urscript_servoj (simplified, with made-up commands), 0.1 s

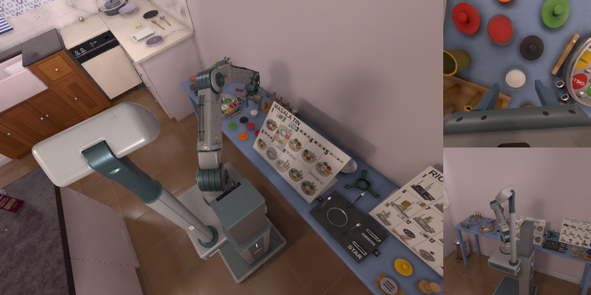R joints 37 49 -27 86 26 52 -12, 400 -475 70, 0 1 -100, 88 48 1, 70. Torso joints 531. Base. Camera -330 55 993, 54 -19 -82, -55 -82 -18
servoj([0.6466, 0.8552, -0.4732, 1.4990, 0.4596, 0.9066, -0.2035])
rq_move(93)
set_torso([0.531])
set_base([0.000, 0.000, 0.0000])

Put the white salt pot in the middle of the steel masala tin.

servoj([0.6561, 0.8765, -0.4628, 1.4993, 0.4675, 0.8848, -0.2115])
rq_move(102)
set_base([0.000, 0.000, 0.0005])
